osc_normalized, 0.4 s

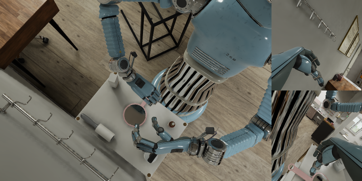R 278 -138 873, 0 -2 -100, 0 100 -2, 44, tips 16 59 128, 25 119 127, 6 120 127, -11 120 122, -27 124 106. L 439 -49 1173, -38 -86 -33, -87 46 -19, 51, tips 16 -55 128, 25 -123 127, 6 -123 127, -11 -124 122, -27 -127 106. Camera 518 -40 1994, -18 -14 -97, -61 80 0

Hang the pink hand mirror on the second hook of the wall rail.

[-0.004, 0.000, -0.227, 0.000, 0.000, 0.000, 0.19, 0.000, 0.000, 0.000, 0.000, 0.000, 0.000, 0.000, 0.000, 0.000, 0.000, 0.000, 0.000, 0.000, 0.000, 0.000, 0.002, 0.002, -0.227, 0.000, 0.000, 0.000, 0.05, 0.000, 0.000, 0.000, 0.000, 0.000, 0.000, 0.000, 0.000, 0.000, 0.000, 0.000, 0.000, 0.000, 0.000, 0.000]
